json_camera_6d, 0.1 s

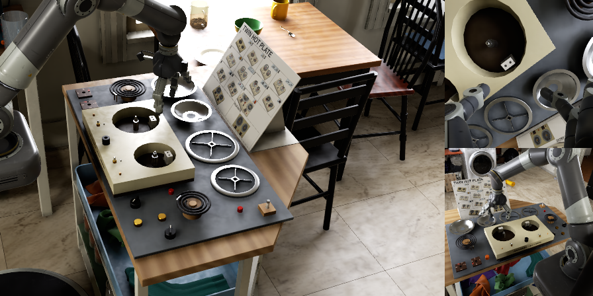R -183 -162 1964, -8 80 60, 31 -55 78, 91, tips 0 -65 176, 30 119 162, 0 49 178, -30 125 157. Base. Camera 2050, 8 -80 -59
{"arm": {"position": [-0.183, -0.162, 1.964], "rotation": [-0.948, -0.249, 0.197, 0.306, -0.550, 0.777], "gripper": 0.091, "thumb": [0.000, -0.065, 0.176], "index": [0.030, 0.119, 0.162], "middle": [0.000, 0.049, 0.178], "ring": [-0.030, 0.125, 0.157]}, "base": [0.000, 0.000, 0.000]}

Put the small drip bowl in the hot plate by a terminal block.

{"arm": {"position": [-0.171, -0.165, 1.966], "rotation": [-0.873, -0.344, 0.346, 0.482, -0.496, 0.722], "gripper": 0.071, "thumb": [0.000, -0.055, 0.176], "index": [0.030, 0.124, 0.157], "middle": [0.000, 0.037, 0.163], "ring": [-0.030, 0.124, 0.158]}, "base": [0.000, 0.000, 0.000]}
